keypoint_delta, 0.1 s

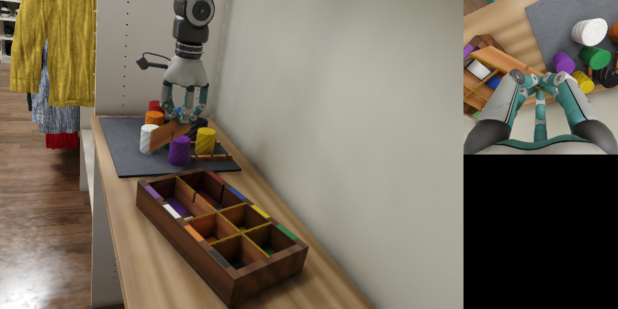R -67 344 901, -1 100 1, 77 0 63, 8, tips 0 -12 144, 7 -3 142, 8 8 143, -8 10 144, -13 -2 144. Base. Camera 503, 7 42 91, 99 -16 0

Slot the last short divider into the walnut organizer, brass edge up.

R532503448506500506497500491t500510494i489505492m489489490r510486489l517504489 B500500500
